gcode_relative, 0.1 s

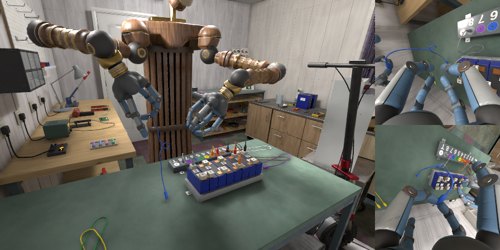R 635 -264 331, 3 49 -87, 38 80 47, 6, tips 0 -12 163, 115 0 177, 0 13 163, -115 0 177. L 621 -80 263, -4 -70 -71, -68 54 -50, 30, tips 0 25 179, 25 0 179, 0 -24 179, -25 0 179. Base. Camera 1296 -360 529, -89 33 -33, 34 94 1

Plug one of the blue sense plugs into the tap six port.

T1 G91 G1 X-0.3 Y0.2 Z13.7 A1.6 B3.7 C-5.7 S0.0
T2 G91 G1 X0.0 Y0.0 Z0.0 A0.0 B0.0 C0.0 S30.2
